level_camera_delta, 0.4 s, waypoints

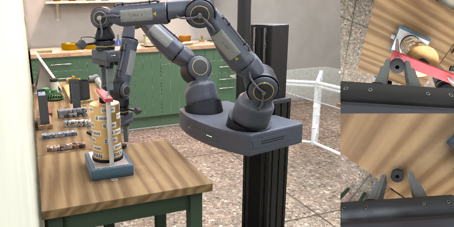R -214 556 1670, 0 100 0, -44 1 -90, 44. L -218 258 1365, 0 100 0, -59 0 81, 28. Base. Camera 589, -1 25 97, 100 2 0

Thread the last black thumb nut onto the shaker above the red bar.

R500517499500500500500 L500513500500472500491 B500500500
